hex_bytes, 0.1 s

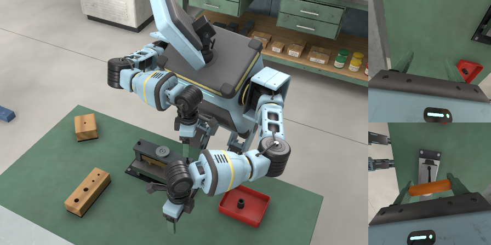R 13 969 915, -1 100 0, -10 0 -99, 83. L -15 1026 649, 0 100 0, 45 0 89, 78. Base. Camera 1212, 0 69 73, 100 0 0

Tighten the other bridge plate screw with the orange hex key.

80B7FD8018188185695538008008008008008004AA800800800
